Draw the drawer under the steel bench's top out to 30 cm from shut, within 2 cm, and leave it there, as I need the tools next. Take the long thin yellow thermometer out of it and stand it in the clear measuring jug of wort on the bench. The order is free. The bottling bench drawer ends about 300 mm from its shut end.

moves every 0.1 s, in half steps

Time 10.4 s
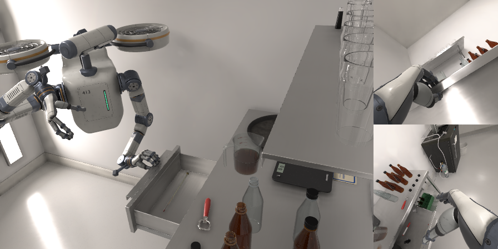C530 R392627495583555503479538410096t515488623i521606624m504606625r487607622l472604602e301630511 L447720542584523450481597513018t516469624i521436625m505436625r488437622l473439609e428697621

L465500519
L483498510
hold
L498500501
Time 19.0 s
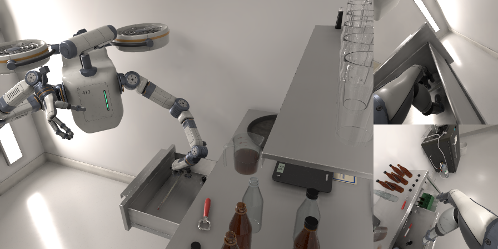C530 R392627495583555503479538410096t515488623i521606624m504606625r487607622l472604602e301630511 L478749555494600502592506462021t517478606i517428607m506456574r490460566l479461560e480671594

L500510500
L500512500
L499512498
L500510500
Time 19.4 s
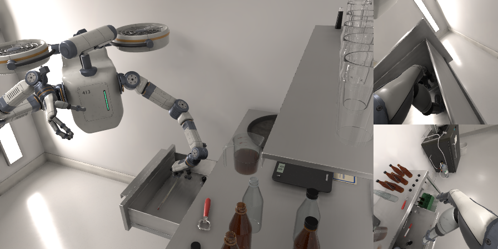C530 R392627495583555503479538410096t515488623i521606624m504606625r487607622l472604602e301630511 L478751555495600502592506462021t517478606i517428607m506456574r490460566l479461560e480672593

L500500500
hold
Lt499501501
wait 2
L500500500
Lt500496500i500505500
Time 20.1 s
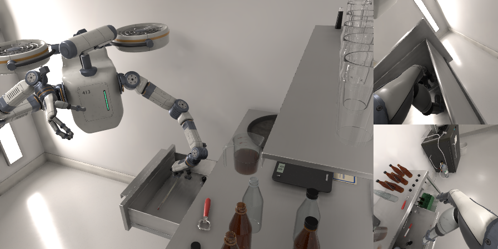C530 R392627495583555503479538410096t515488623i521606624m504606625r487607622l472604602e301630511 L478751555495600502592506462021t517478606i517428607m506456574r490460566l479461560e480672593

hold
Li501505500
Lt501497500i501505500
Li501505500
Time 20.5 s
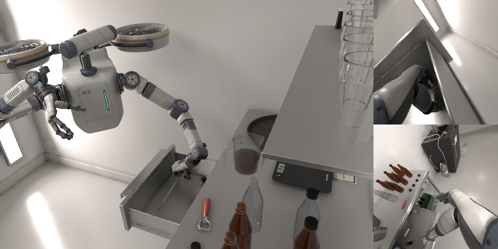C530 R392627495583555503479538410096t515488623i521606624m504606625r487607622l472604602e301630511 L478751555495600502592506462014t517474606i518434607m506456574r490460566l479461560e480672593

Lt500498500i500505500
Lt500497500i500505500
Lt500497500i500505500
Lt500496500i500505500
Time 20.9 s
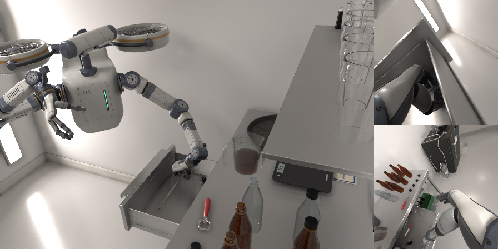C530 R392627495583555503479538410096t515488623i521606624m504606625r487607622l472604602e301630511 L478751555495600502592506462007t517471606i518440608m506456574r490460566l479461560e480672593

Lt500496500i500505500
Lt500496500i500505500
Lt500496500i500505500
Lt500500499i500501499
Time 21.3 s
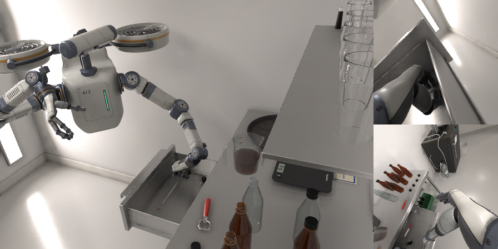C530 R392627495583555503479538410096t515488623i521606624m504606625r487607622l472604602e301630511 L478751555495600502592506462001t517467607i519445608m507456574r490460566l479461560e480672593

Lt501495497i501506496m500500498r500500498l500500498
Lt502489493i503511492m500500497r500500497l501500497
Lt502485492i503513491m500500497
L500496500m500500497r500500497l501499497
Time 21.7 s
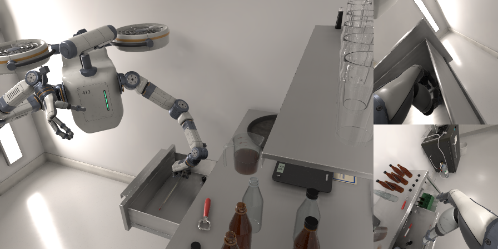C530 R392627495583555503479538410096t515488623i521606624m504606625r487607622l472604602e301630511 L478751555495600502592506462000t518465605i519445607m507456572r490460564l479461558e480672593

L499484498i503515491m500500497r500500497
L498470496t501487494m500500497l501500498
L497456495m500500497r500500497l500500498
L497448493m500500497l500500498
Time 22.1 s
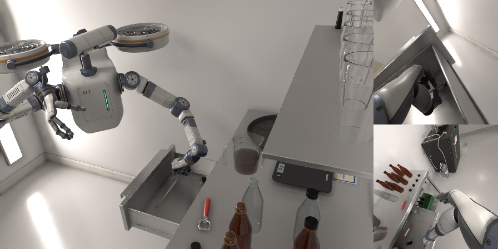C530 R392627495583555503479538410096t515488623i521606624m504606625r487607622l472604602e301630511 L477745555495600502592506461000t518465605i519446608m507456568r490460561l479460555e482669595

L497448493
L497456495m500500497r500499497l500499498
L498476496
hold
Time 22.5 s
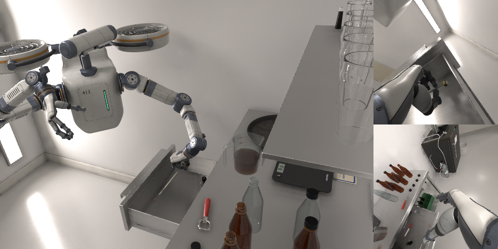C530 R392627495583555503479538410096t515488623i521606624m504606625r487607622l472604602e301630511 L477736554495600502592505461000t517465605i519446608m507456565r490459558l478459552e484666597

L500500500m500499498r500499499l500499499
hold
L505494496499502498500
L514474482492510493500r500499499
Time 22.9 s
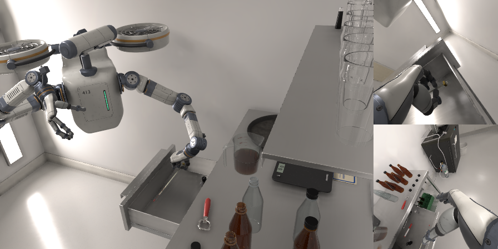C530 R392627495583555503479538410096t515488623i521606624m504606625r487607622l472604602e301630511 L477734553496600501592504460000t517465605i519446608m507455563r490458557l478458552e484666597

L525450468484518485500
L537432461479524479500
L545420459477530475500
L548412462477534473500
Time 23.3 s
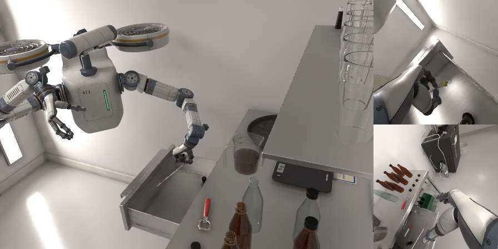C530 R392627495583555503479538410096t515488623i521606624m504606625r487607622l472604602e301630511 L487719544511598485581482444000t517465605i519446608m507455563r490458556l478458551e487659597

L550406466475536470500
L549408473475538470500
L549408477475538470500
L544412482477538469500
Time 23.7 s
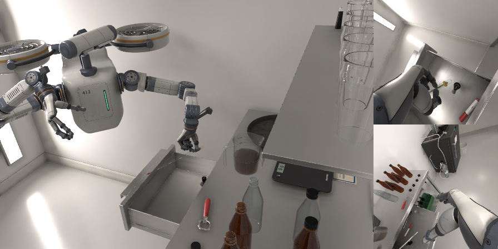C530 R392627495583555503479538410096t515488623i521606624m504606625r487607622l472604602e301630511 L498698537525589461555454430000t517465605i519446608m507455563r490458556l478458551e490650600

L543410484479538468500
L542408485480538467500
L542408485481538465500
L539404484481538465500
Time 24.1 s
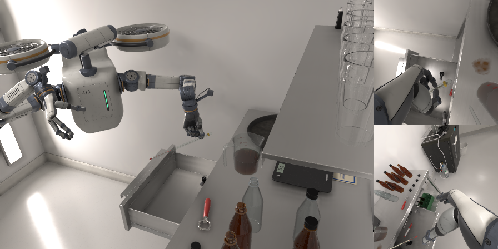C530 R392627495583555503479538410096t515488623i521606624m504606625r487607622l472604602e301630511 L507677533532573440518433428000t517465605i519446608m507455563r490458556l478458551e492642604

L536402483484538466500
L536402483485538463500t503487494i503515489r499499499l500500499
L534400482487536462500
L531398481487536462500
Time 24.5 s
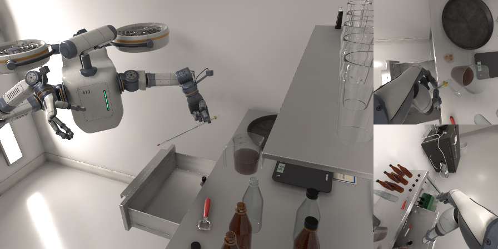C530 R392627495583555503479538410096t515488623i521606624m504606625r487607622l472604602e301630511 L515654529531557424478426436000t517465605i519446608m507455563r490457555l478458551e492637607

L530398479489536461500
L530400479488534459500
L529402478490534459500
L530400475490534456500
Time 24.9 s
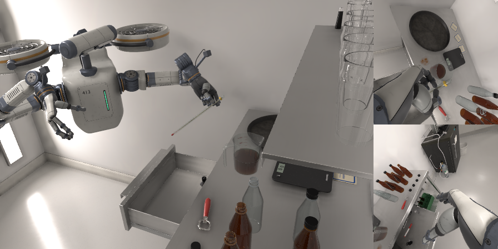C530 R392627495583555503479538410096t515488623i521606624m504606625r487607622l472604602e301630511 L521631524524542412442434453000t518465605i519446608m507455563r489457555l478458550e492635607

L529404471490532456500
L529408469490532454500
L531416468490530454500
L532428465490528456500
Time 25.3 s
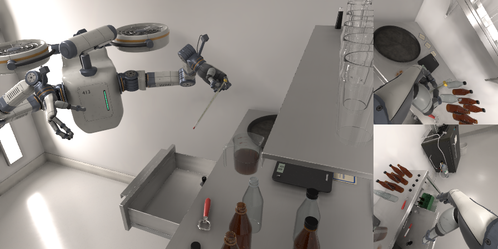C530 R392627495583555503479538410096t515488623i521606624m504606625r487607622l472604602e301630511 L528611517514529405414457474000t518465605i519446608m507455563r489457555l478458550e492634604

L532440465492526455500
L532456465492522460500
L529472469493518466500
L525486473494512472500
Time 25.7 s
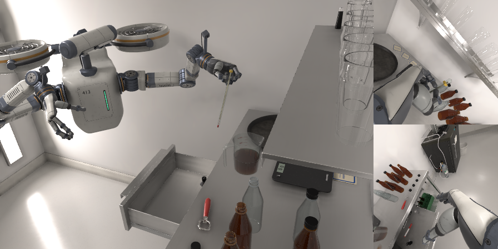C530 R392627495583555503479538410096t515488623i521606624m504606625r487607622l472604602e301630511 L534602509506521402402483490000t518465605i519446608m507455563r489457555l478458550e493635602

L519494480493508481500
L510500489496504491500
hold
hold
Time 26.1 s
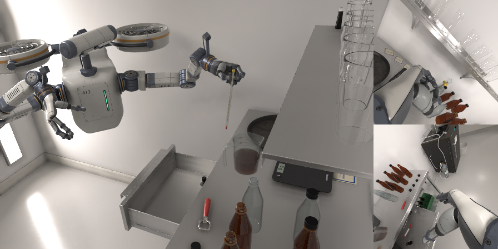C530 R392627495583555503479538410096t515488623i521606624m504606625r487607622l472604602e301630511 L536601507505518402401489493000t518465605i519446608m507455563r489457555l478458550e493635602

L523502487499500498500
L550504475498500496500
L565506465496500497500
L566512462498500496500
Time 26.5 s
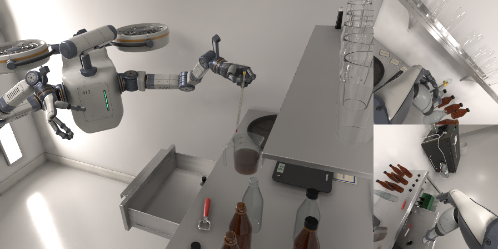C530 R392627495583555503479538410096t515488623i521606624m504606625r487607622l472604602e301630511 L547602501505517401401491494000t518465606i519446608m507455563r489457555l478458550e492636594

L550530466501500497500
L535548471505500497500
L518558478508500498500
L508564483510498502500
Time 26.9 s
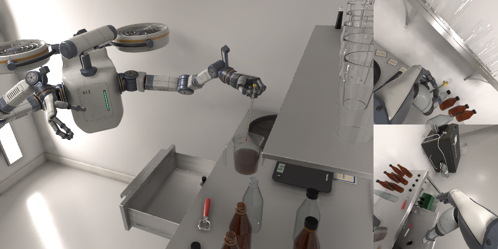C530 R392627495583555503479538410096t515488623i521606624m504606625r487607622l472604602e301630511 L553613495504521402400492494000t518465606i519446608m507455563r489457555l478458550e491637588

L504568485512498501500
L501566484512500501500
L501564484512500503500
L501560484512500503500
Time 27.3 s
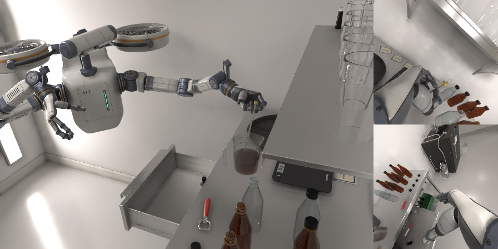C530 R392627495583555503479538410096t515488623i521606624m504606625r487607622l472604602e301630511 L554628492504530405401491493000t518465606i519446608m507455563r489457555l478458550e491641587

L501560484512500501500
L502558486512500501500t502488495i504515488
L502556486512500503500
L502554486512500503500
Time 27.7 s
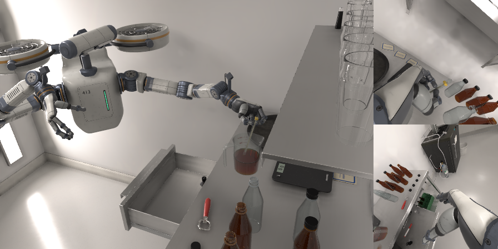C530 R392627495583555503479538410096t515488623i521606624m504606625r487607622l472604602e301630511 L554641489503538408401490492000t518465606i519446608m507455563r489457555l478458550e490643584

L503546488512500501500
L502536490509500500500
L500518496
hold
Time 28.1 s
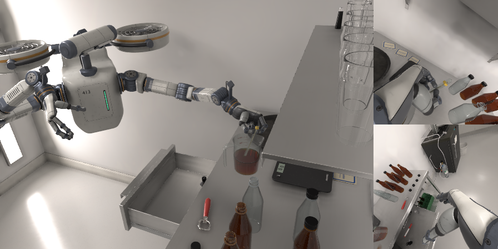C530 R392627495583555503479538410096t515488623i521606624m504606625r487607622l472604602e301630511 L554648487503543410401490492000t518465606i519446608m507455563r489457555l478458550e489644581

hold
hold
L500502500
L500506500
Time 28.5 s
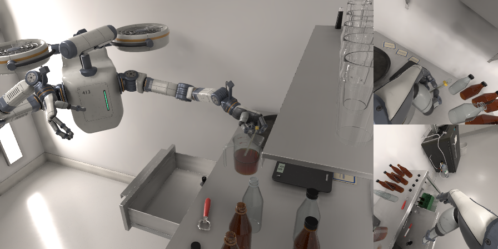C530 R392627495583555503479538410096t515488623i521606624m504606625r487607622l472604602e301630511 L554648487503543410401490492000t518465606i519446608m507455563r489457555l478458550e489644581

L502510499500502500500
L502512499
L499512498
L499512498
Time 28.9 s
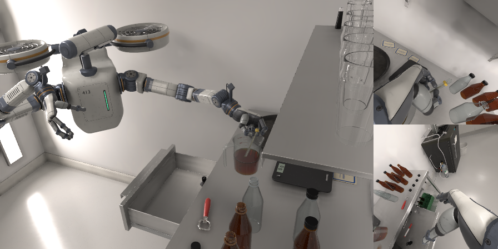C530 R392627495583555503479538410096t515488623i521606624m504606625r487607622l472604602e301630511 L554650487503543410401490493000t518465606i519446608m507455563r489457555l478458550e489645582

L500512500
L500512500
L500510500
L500510500
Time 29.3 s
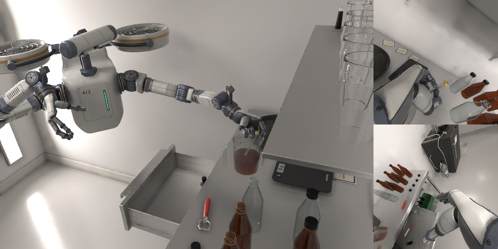C530 R392627495583555503479538410096t515488623i521606624m504606625r487607622l472604602e301630511 L554652487503543410401490493000t518465606i519446608m507455563r489457555l478458550e489646582

L500500500
hold
hold
hold
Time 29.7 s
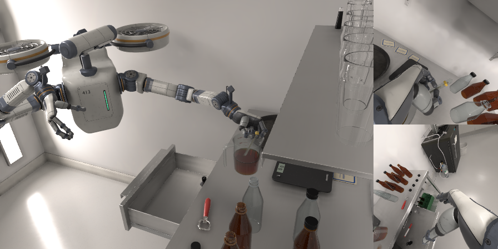C530 R392627495583555503479538410096t515488623i521606624m504606625r487607622l472604602e301630511 L554652487503543410401490493000t518465606i519446608m507455563r489457555l478458550e489646582

hold
hold
L501500502t500489496i503514490
Lt500495498i501506496
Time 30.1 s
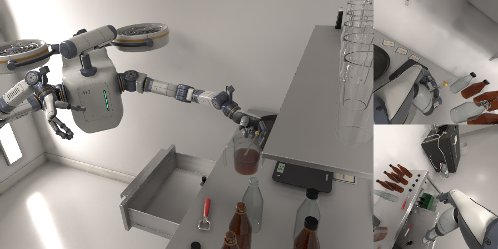C530 R392627495583555503479538410096t515488623i521606624m504606625r487607622l472604602e301630511 L555652487503543410401490493000t518465606i519446608m507455563r489457555l478458550e489646582

L501500502t500501500i500499500
Lt501503500i500497500
Lt500505500i499496500
Lt499514499i498483499m500501504r500502504l501501503
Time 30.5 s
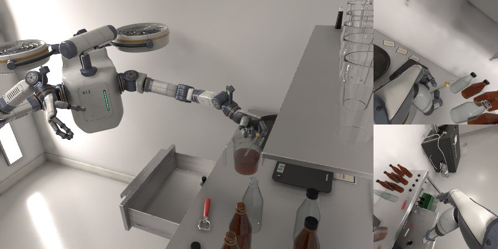C530 R392627495583555503479538410096t515488623i521606624m504606625r487607622l472604602e301630511 L555652487503543410401490493006t519469606i518442608m507455563r489457555l478458551e489646582

L499498503t497518506i496474505m500501506r500501503
L499496507t498519514i497469516r500502507l501502506
L500492515t498527517i498466515m500500506r500501504l500501503
L499486527t498527511i500478509m500500506
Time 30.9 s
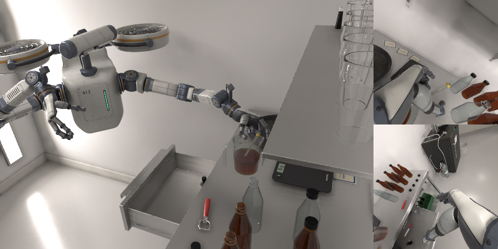C530 R392627495583555503479538410096t515488623i521606624m504606625r487607622l472604602e301630511 L555651490503543410401490492053t516497622i514401624m507456570r490459562l478461556e490646584

L497480541t500521504r500500502l500500502
L494472554t500509500i501496500l501500503
L490466560t500503499r500500502l501500502
L487464561r500500502l501500502
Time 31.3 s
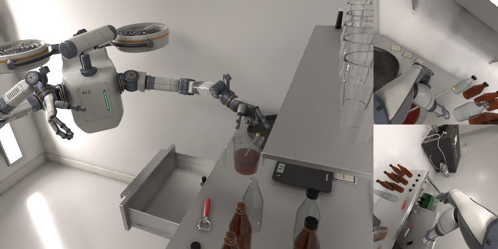C530 R392627495583555503479538410096t515488623i521606624m504606625r487607622l472604602e301630511 L553644502503543410401491492071t516511623i515395624m507456574r490459564l478461558e492643596

L484464560r500500502
L485466553
L487470543
L491480533
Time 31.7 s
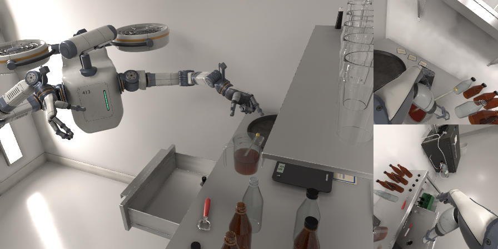C530 R392627495583555503479538410096t515488623i521606624m504606625r487607622l472604602e301630511 L550638512503543410401491492071t515512623i515396624m507456574r490459565l479461559e492637609

L495490518
hold
hold
hold
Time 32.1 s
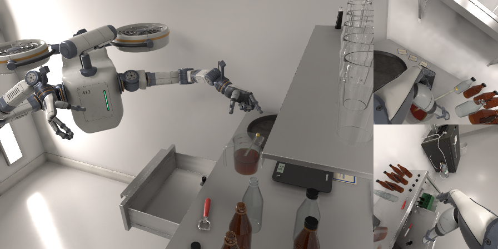C530 R392627495583555503479538410096t515488623i521606624m504606625r487607622l472604602e301630511 L549637514503543410401491493071t515512623i515396624m507456574r490459565l479461559e491636612

hold
L500500500
hold
hold
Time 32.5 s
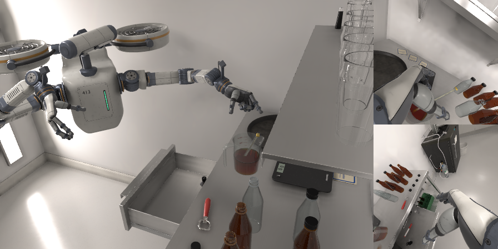C530 R392627495583555503479538410096t515488623i521606624m504606625r487607622l472604602e301630511 L549637514503543410401491493071t515512623i515396624m507456574r490459565l479461559e491636612

done
